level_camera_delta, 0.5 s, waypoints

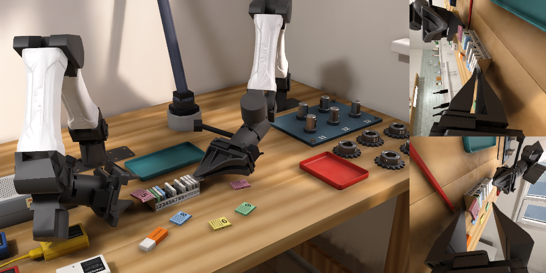R -165 501 796, 81 41 43, 28 -90 34, 52. L -28 516 874, -60 40 -70, 28 92 29, 6. Camera 1347, -1 44 90, 100 3 0

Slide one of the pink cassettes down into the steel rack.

R500498499500500500448 L500500500500500500496
